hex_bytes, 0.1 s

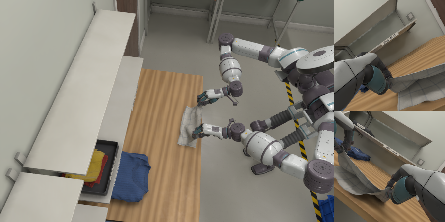R 320 1328 1028, -53 85 -4, -84 -53 -6, 0, tips 23 55 151, 31 73 155, 6 64 151. L 270 1310 767, -53 84 5, 84 54 -8, 0, tips 20 -53 151, 30 -68 155, 6 -68 153. Base. Camera 2194, 5 81 58, 100 -7 0

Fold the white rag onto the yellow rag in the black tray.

8047AF82181D7FC7FAFFF80080080080080080080080080080A841811800800800FFC800800800800800800800800800800800800
